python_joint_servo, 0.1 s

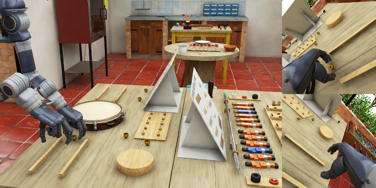R joints -19 11 38 107 9 -82 -25, 471 -257 133, 0 0 -100, 99 11 0, 73, tips 15 2 124, 24 91 125, 7 90 125, -10 40 66, -21 39 60. L joints -1 10 -46 87 -21 -69 52, 431 -15 25, 0 0 -100, -100 0 0, 43, tips 15 -18 124, 24 -76 125, 7 -76 125, -10 -40 66, -22 -39 59. Torso joints 710. Base. Camera 967 -1187 654, -18 93 -33, 98 19 -1
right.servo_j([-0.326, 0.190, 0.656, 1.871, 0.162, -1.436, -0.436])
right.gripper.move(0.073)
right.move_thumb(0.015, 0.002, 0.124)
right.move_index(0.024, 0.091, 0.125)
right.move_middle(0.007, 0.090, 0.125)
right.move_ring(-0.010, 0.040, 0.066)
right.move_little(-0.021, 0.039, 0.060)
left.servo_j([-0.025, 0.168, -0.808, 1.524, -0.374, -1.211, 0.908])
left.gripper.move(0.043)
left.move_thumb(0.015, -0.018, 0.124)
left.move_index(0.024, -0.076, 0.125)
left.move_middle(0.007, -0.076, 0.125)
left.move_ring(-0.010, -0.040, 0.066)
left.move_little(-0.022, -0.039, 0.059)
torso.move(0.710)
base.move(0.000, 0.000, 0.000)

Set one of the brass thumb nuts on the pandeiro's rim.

right.gripper.move(0.074)
right.move_index(0.024, 0.090, 0.125)
right.move_middle(0.006, 0.091, 0.125)
right.move_ring(-0.010, 0.040, 0.065)
right.move_little(-0.021, 0.039, 0.059)
left.servo_j([-0.024, 0.164, -0.808, 1.517, -0.379, -1.201, 0.911])
left.gripper.move(0.035)
left.move_thumb(0.015, -0.020, 0.124)
left.move_index(0.024, -0.071, 0.125)
left.move_middle(0.007, -0.071, 0.125)
left.move_little(-0.021, -0.039, 0.059)
